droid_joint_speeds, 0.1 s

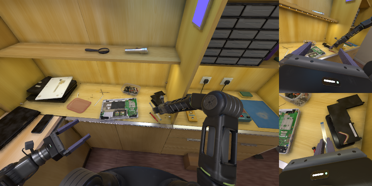R joints -1 47 1 105 41 -5 107, 635 -81 19, 52 27 -81, 46 -89 0, 13. L joints -13 -53 -83 140 24 62 54, 290 327 266, 79 -60 -7, -61 -79 -2, 110. Torso joints 527. Camera 53 8 780, 71 6 -70, 8 -100 0

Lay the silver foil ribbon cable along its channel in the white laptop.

[-0.12, -0.09, -0.10, 0.04, 0.07, 0.06, 0.01, 0.88, 0.00, 0.00, -0.01, 0.00, 0.00, 0.00, 0.00, 0.00, 0.001]
